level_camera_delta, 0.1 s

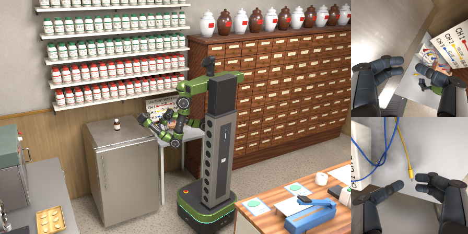R -121 1331 2592, -6 100 5, 75 8 -65, 20, tips 0 -19 130, 12 18 130, -12 18 130. L -284 1171 2473, -19 73 66, 51 -50 70, 21, tips 0 20 130, 12 -18 130, -12 -18 131. Base. Camera 1385, 0 41 91, 100 0 0

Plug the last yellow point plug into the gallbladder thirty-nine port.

R501503500496501498501t500500500i500501500m500500500 L500500500500500500499t500500500i500499500m500500500 B500500500
